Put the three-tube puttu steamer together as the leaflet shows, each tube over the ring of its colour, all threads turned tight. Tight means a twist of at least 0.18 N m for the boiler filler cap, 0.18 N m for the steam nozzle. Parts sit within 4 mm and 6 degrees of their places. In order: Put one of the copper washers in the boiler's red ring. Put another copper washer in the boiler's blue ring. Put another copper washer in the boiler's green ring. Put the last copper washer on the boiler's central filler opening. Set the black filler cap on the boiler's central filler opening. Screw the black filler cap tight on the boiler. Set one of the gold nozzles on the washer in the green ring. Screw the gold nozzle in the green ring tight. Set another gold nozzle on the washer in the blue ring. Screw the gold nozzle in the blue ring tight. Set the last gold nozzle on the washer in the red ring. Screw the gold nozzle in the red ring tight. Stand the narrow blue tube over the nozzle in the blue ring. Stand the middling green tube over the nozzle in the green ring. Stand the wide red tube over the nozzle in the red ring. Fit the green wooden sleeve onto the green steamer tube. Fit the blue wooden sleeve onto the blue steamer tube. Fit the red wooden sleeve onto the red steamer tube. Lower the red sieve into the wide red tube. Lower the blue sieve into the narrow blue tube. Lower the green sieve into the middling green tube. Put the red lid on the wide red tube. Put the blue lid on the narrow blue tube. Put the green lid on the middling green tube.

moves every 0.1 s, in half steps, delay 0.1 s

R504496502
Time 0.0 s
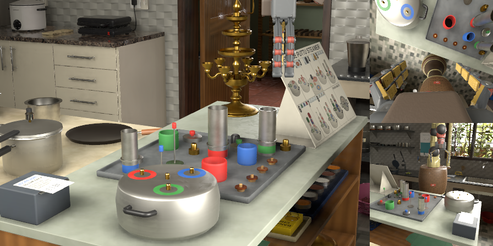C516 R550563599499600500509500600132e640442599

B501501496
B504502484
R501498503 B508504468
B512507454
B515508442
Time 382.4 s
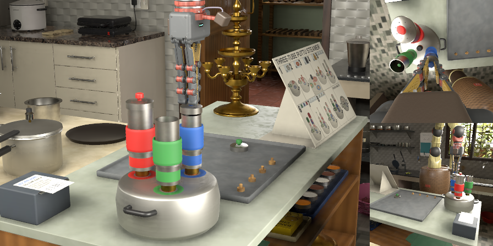C516 R498571577500600500551500586015e592457590

R504508502
R502508501
R502506501
R504506500
R504502500
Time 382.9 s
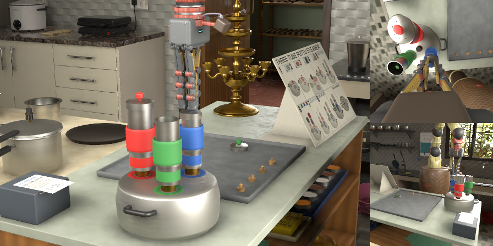C516 R498574577500600500551500586015e591458589

hold
hold
R504496502500500500511
hold
hold
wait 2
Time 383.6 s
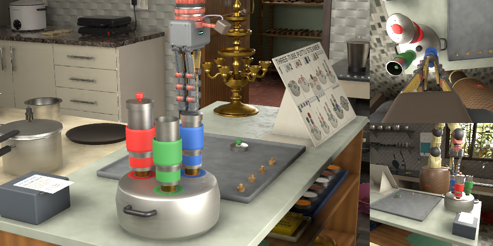C516 R498575577500600500551500586018e591458589

hold
hold
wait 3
R502478501500500500505
R504462506
R514458532
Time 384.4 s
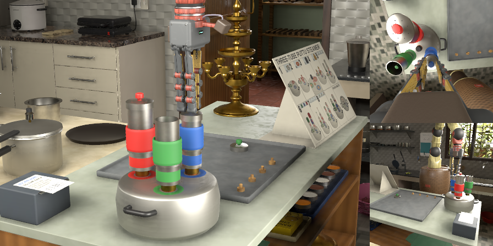C516 R498574577500600500551500586026e591457589

R525470563
R531490588
R534510598
R534524598
R532528597
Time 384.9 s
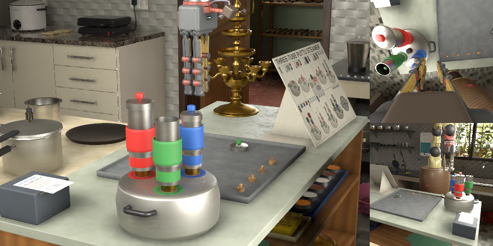C516 R504569594500600499551501586031e597453596

R535534596
R535534596
R535534596
R533536595
R534540593
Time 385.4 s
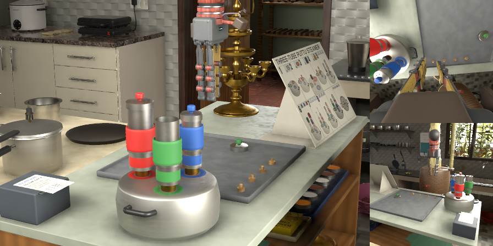C516 R511579620500600499551501586031e599454606

R534540593
R534540593
R532540592
R532540592
R532540592
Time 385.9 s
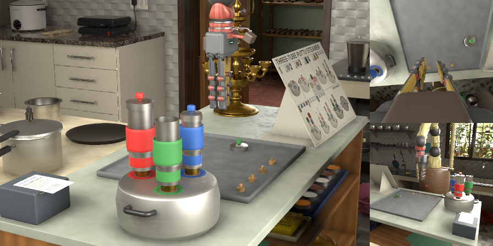C516 R519591645500600499551501586031e597458617

R532542592
R532544591
R532546591
R531546590
R531548588
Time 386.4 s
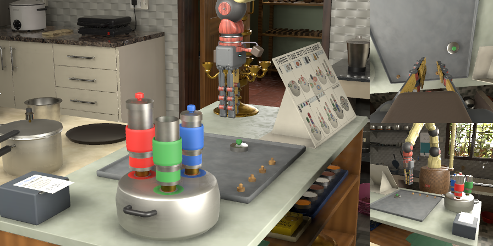C516 R527603670500600499551500586031e595465631

R530550585
R527550573
R521548557
R512538532
R505528513
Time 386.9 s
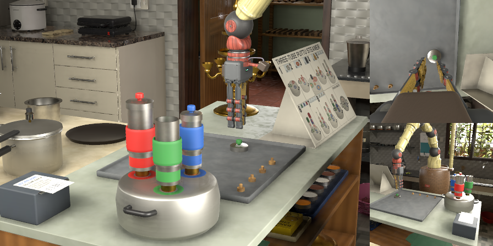C516 R534617691500600500551500586031e592474645

R502516501
R501508498
R501500498
hold
hold
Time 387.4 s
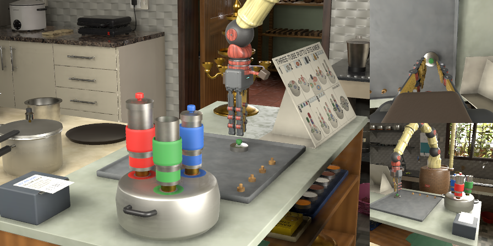C516 R534622693500600500551500586031e591477647

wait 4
R501498498
hold
hold
R503496499
hold
R503500499
R503514499
R502528501498498499500
R502534501
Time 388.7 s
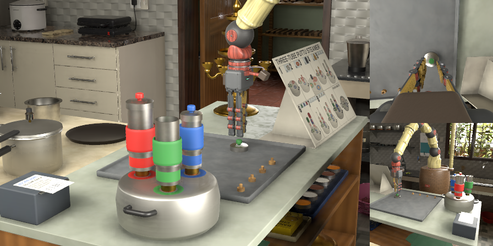C516 R534623693500600500551500586031e590478647

R501528503
R503516499
R503502499501500503500
hold
R503496499500500500478
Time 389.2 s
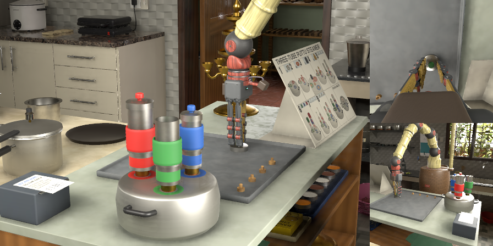C516 R534630693500600500551500586031e588482649

hold
hold
R503496499
hold
hold
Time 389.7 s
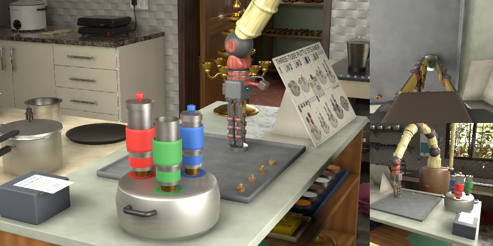C516 R534630693500600500551500586024e588483649

hold
hold
R502496501500500500493
R503496499500500500504
hold
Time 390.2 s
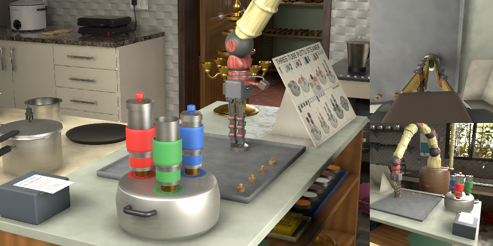C516 R534630693500600500551500586015e588482649

hold
hold
hold
hold
R500480496
R496458489
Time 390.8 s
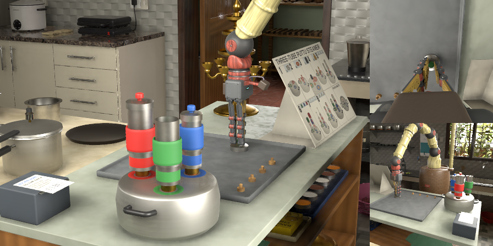C516 R534630693500600500551500586015e588482649

R489438469
R482430446
R475426428
R471430417500500500500
R469434412
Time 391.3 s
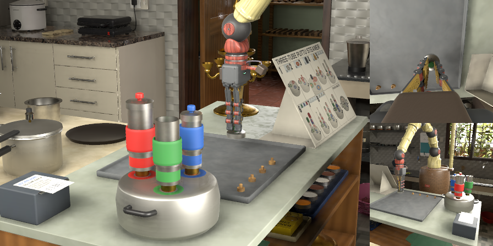C516 R530615683500600500551500586015e591472640

R469438410
R469440410
R469442410
R468442409
R466442407
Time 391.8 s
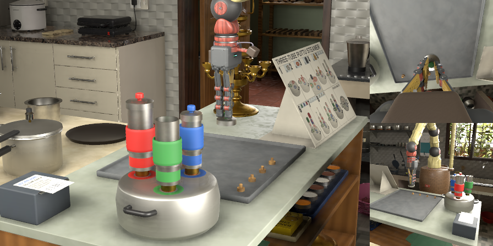C516 R522599658500600501551499586015e594462624

R469444406
R468446408
R466446407
R466446407
R466448407
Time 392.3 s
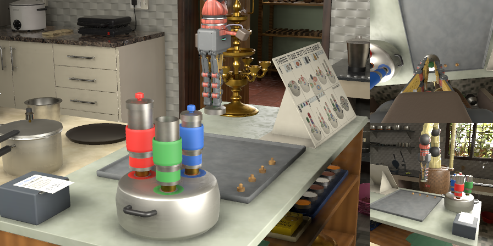C516 R513585633500600500551500586015e596457611

R467448405
R467450405
R467450405
R467452405
R465452404
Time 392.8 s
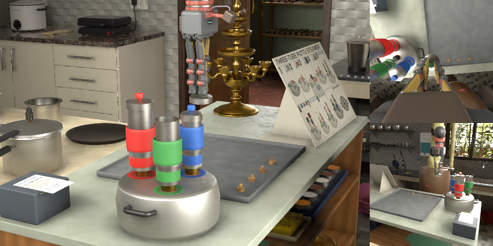C516 R503572607500600500551500586015e596454601

R466454402500500500500
R468456403
R466458402
R466462402
R467468401
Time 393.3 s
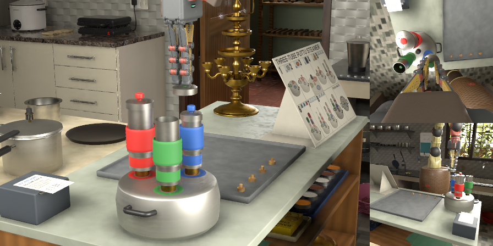C516 R494561581500600501551499586015e592456591

R467476401
R469494410
R476512426
R487524455
R497526481
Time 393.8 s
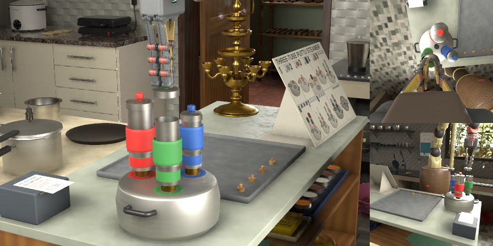C516 R485558556501600501550499586015e583462580

R504518500
R505508502
R504500502
hold
hold
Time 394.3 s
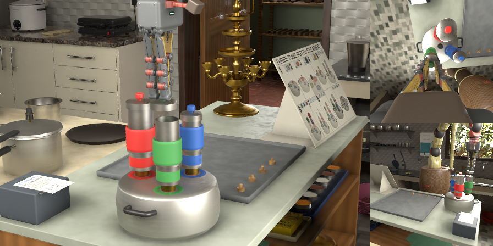C516 R484563553500600500551500586015e582464579

hold
hold
hold
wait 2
R505496502
hold
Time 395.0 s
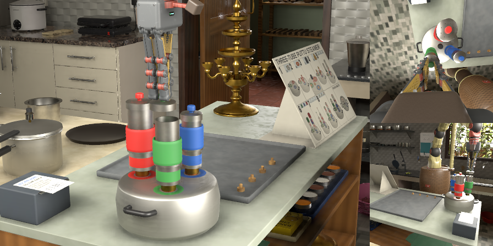C516 R484563553500600500551500586015e582464579

hold
hold
R504496500
R509500500
R512502497
R512502497
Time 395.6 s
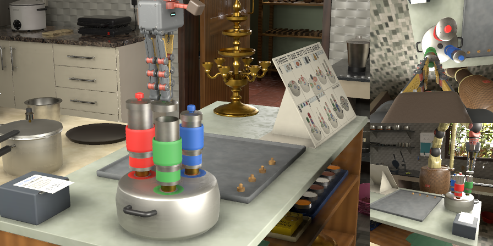C516 R485563553500600500551500586015e582464579

R508504497
R504508500
R504508502
R504508502
R504506500
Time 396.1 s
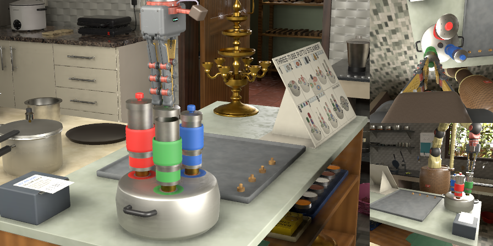C516 R486566553500600500551500586015e582464579

R504506500
R504506500
R504508502
R504508502
R504510502
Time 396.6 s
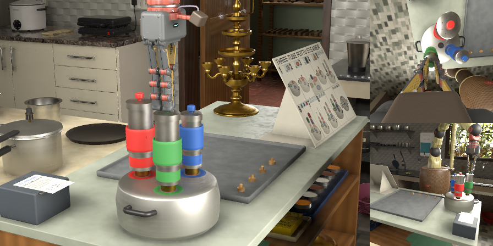C516 R486568553500600500550500586015e582465578

R504512502
R504496502500500500500
hold
hold
hold
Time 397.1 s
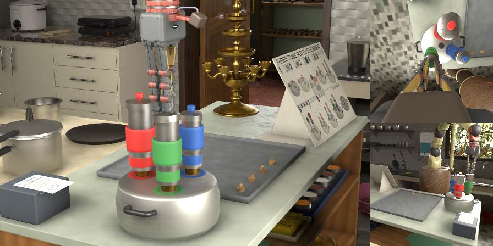C516 R485569553500600499551500586015e582465579

hold
hold
R501482503
R498470504502502501500
R498468504
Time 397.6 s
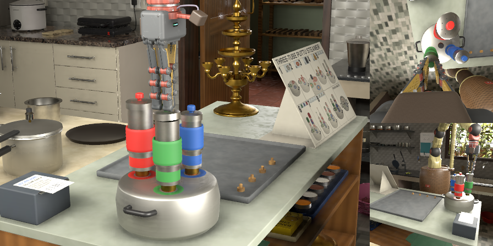C516 R485567553500600500551500586015e582464579

R500476504500500500500
R498484504
R499490502
R502494501
hold
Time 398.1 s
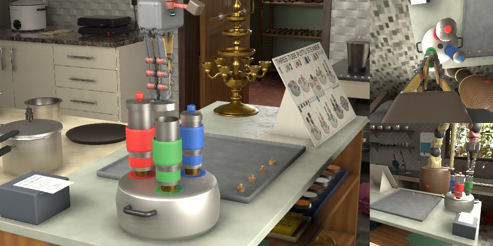C516 R484563553500600500551500586015e582464579

hold
hold
hold
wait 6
R506498501
R510502498
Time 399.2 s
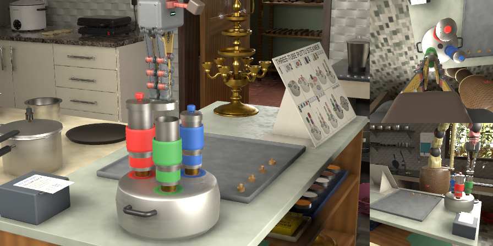C516 R484563553500600500551500586015e582464579

R511504496
R511504496
R507506499
R504508500
R502508501
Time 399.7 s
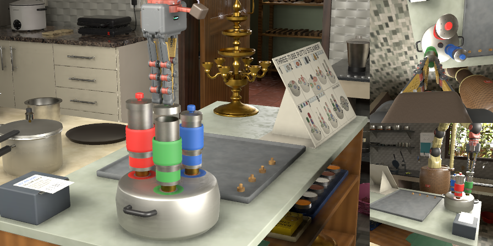C516 R486565553500600500551500586015e583463579

R504508502
R504508502
R504506500
R504506500
R504508502
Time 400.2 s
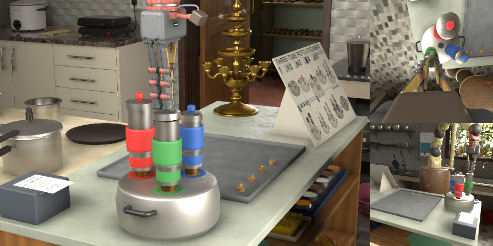C516 R486568552500600500551500586015e582464578

R504512502
R502514501
R502494501
R504492502
hold
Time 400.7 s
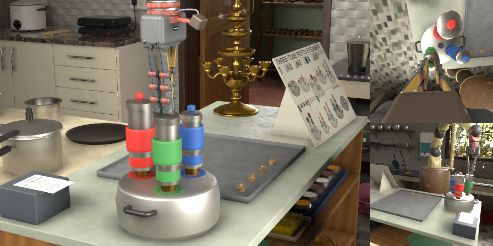C516 R485569552500600500551500586016e581465578

hold
hold
hold
R502484501
R499472502
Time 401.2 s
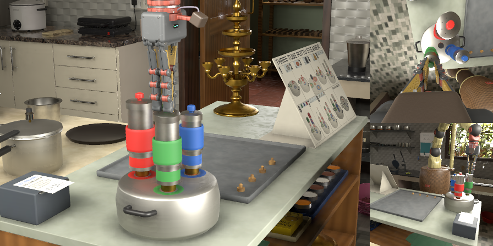C516 R486568553500600500551500586016e582465578

R498468505
R498476505
R498484504
R499490502
hold
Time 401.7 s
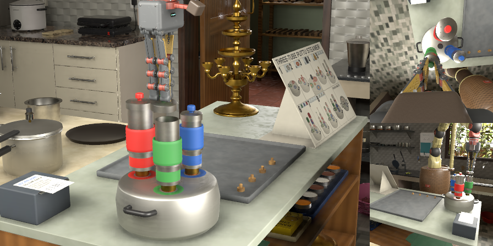C516 R484563553500600500551500586016e582464579

hold
hold
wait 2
R507496499
R510498498
R511500494
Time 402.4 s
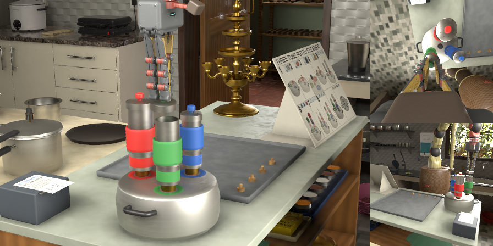C516 R484563553500600500551500586016e582464579

R511502494
R511504496
R507506499
R504506500
R504506502
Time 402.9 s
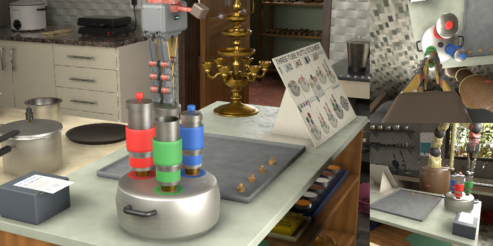C516 R486565552500600500551500586016e583463578

R504508502
R504508500
R504508500
R504508500
R504508502
